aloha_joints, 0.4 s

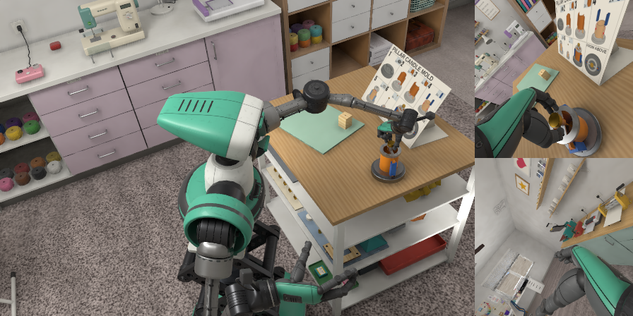R joints -1 39 67 136 -83 68 -97, 351 -362 513, 53 85 9, 85 -52 -4, 96, tips 15 -12 123, 21 106 124, 4 106 125, -13 107 122, -28 104 102. L joints 101 42 -108 60 73 -104 130, 564 438 160, 0 0 -100, 42 -91 0, 35, tips 15 -22 124, 23 -71 126, 7 -72 125, -10 -40 66, -21 -39 59. Torso joints 261. Base. Camera 368 -942 1369, -23 71 -67, 97 18 -14
[1.768, 0.739, -1.892, 1.044, 1.277, -1.806, 2.274, 0.36, 0.015, -0.022, 0.124, 0.023, -0.071, 0.126, 0.007, -0.072, 0.125, -0.010, -0.040, 0.066, -0.021, -0.039, 0.059, -0.020, 0.674, 1.176, 2.370, -1.451, 1.180, -1.695, 1.00, 0.015, -0.012, 0.123, 0.021, 0.106, 0.124, 0.004, 0.106, 0.125, -0.013, 0.107, 0.122, -0.028, 0.104, 0.102, 0.261, 0.000, 0.000, 0.000]

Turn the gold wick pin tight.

[1.779, 0.771, -1.898, 1.107, 1.250, -1.783, 2.226, 0.24, 0.015, -0.025, 0.124, 0.023, -0.062, 0.125, 0.007, -0.064, 0.125, -0.010, -0.040, 0.066, -0.021, -0.039, 0.059, -0.020, 0.674, 1.177, 2.372, -1.451, 1.180, -1.693, 1.00, 0.015, -0.012, 0.123, 0.021, 0.106, 0.124, 0.004, 0.106, 0.125, -0.013, 0.107, 0.122, -0.028, 0.104, 0.102, 0.261, 0.000, 0.000, 0.000]
